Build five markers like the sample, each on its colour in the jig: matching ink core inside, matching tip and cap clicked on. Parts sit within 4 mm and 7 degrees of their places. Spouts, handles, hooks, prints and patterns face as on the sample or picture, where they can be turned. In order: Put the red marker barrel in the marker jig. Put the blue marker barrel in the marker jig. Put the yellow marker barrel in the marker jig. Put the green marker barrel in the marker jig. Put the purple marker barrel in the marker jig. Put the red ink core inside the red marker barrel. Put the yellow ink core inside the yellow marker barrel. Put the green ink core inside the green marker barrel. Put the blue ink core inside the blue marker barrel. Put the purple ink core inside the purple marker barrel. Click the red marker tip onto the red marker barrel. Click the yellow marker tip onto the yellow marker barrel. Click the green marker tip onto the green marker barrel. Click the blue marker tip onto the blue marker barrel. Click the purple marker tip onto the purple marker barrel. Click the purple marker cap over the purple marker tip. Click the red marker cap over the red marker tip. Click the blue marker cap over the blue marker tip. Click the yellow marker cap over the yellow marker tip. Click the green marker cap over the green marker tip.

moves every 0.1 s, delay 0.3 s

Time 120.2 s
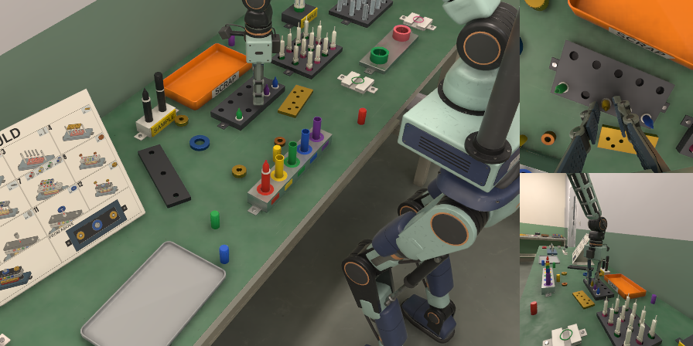C545 R503755573501600500497500600026e560620557

R500500500500500500480
hold
hold
hold
hold
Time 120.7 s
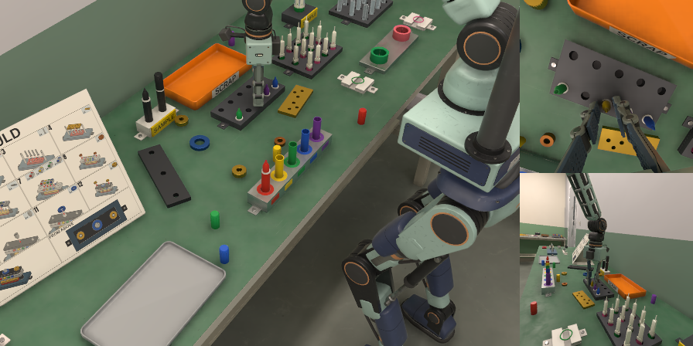C545 R503756573500600500497500600022e560620557

hold
hold
hold
R500496500
R500490500
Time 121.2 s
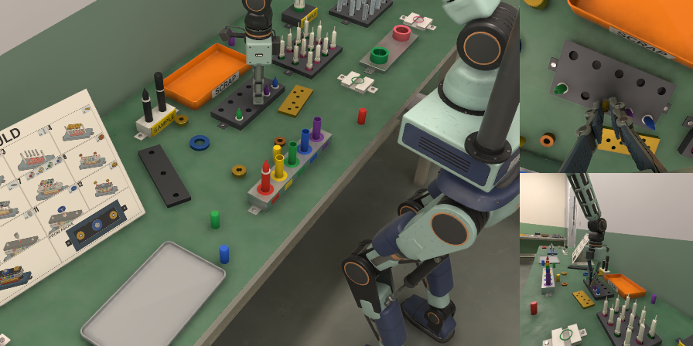C545 R503756573500600500497500600012e560620557

R500481500
R500472498
R502468490
R504470478
R505476465
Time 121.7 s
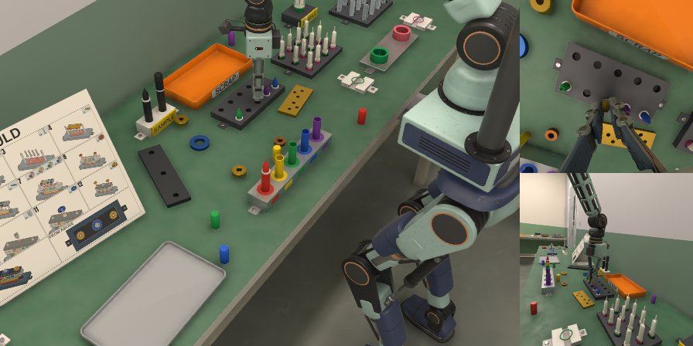C545 R503750573500600500497500600012e562618556

R506483454
R507488448
R508490446
R509491445
R509491445
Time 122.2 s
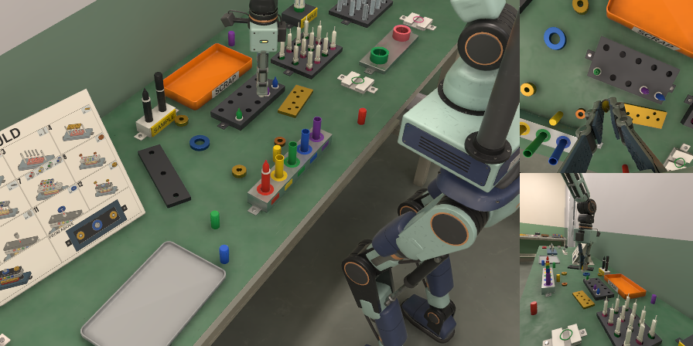C545 R506736556500600501497499600012e569608546

R508491446
R508491446
R507492447
R508494448
R506499456499499500500
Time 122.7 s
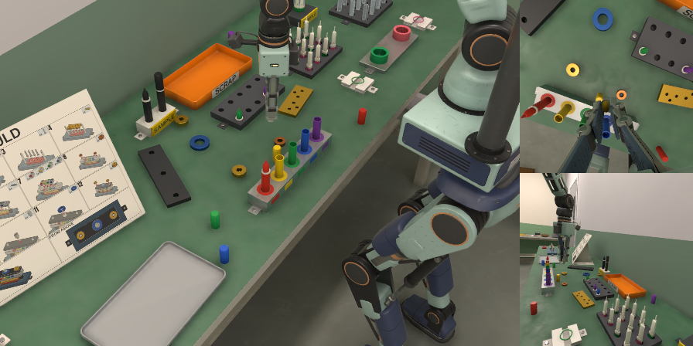C545 R511731526500600501497499600012e574601533

R504506469
R503509481
R501507492
R500504499500500500500
R500502501
